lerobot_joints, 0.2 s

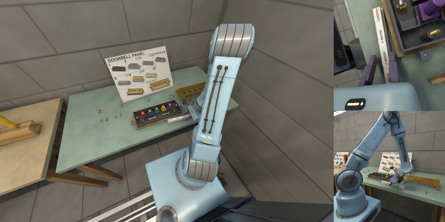R joints 33 30 -10 136 39 60 -14, 360 -109 26, 17 62 -77, 99 -12 12, 28. Torso joints 475. Base. Camera 9 156 615, 57 -23 -79, -38 -93 0
{"j1.pos": 32.5, "j2.pos": 30.4, "j3.pos": -9.7, "j4.pos": 136.1, "j5.pos": 39.5, "j6.pos": 60.0, "j7.pos": -13.7, "grip.pos": 39, "t1.pos": 474.7, "forward.pos": 0.0, "left.pos": 0.0, "turn_left.pos": 0.0}

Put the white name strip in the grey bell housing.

{"j1.pos": 32.6, "j2.pos": 30.5, "j3.pos": -9.7, "j4.pos": 136.2, "j5.pos": 39.5, "j6.pos": 59.7, "j7.pos": -13.9, "grip.pos": 39, "t1.pos": 474.7, "forward.pos": 0.0, "left.pos": -0.1, "turn_left.pos": 0.0}
